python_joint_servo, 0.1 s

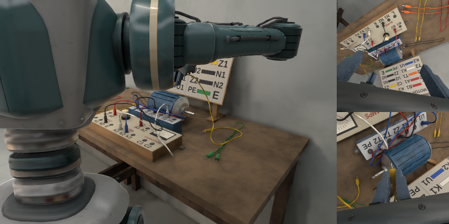R joints 88 67 -87 116 78 -67 101, 486 -251 224, 41 19 -89, 66 61 44, 11. L joints 122 64 -94 117 113 -74 -26, 420 182 401, 32 -42 -85, 95 19 26, 110. Torso joints 453. Base. Camera -429 -255 456, 93 4 -37, 4 -100 0
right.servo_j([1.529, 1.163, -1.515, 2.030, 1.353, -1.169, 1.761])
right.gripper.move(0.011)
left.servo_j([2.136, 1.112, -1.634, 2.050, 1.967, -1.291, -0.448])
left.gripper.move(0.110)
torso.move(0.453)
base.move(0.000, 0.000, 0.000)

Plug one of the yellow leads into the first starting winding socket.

right.servo_j([1.548, 0.935, -1.564, 2.010, 1.102, -1.296, 1.858])
right.gripper.move(0.000)
left.servo_j([2.135, 1.113, -1.634, 2.051, 1.967, -1.291, -0.449])
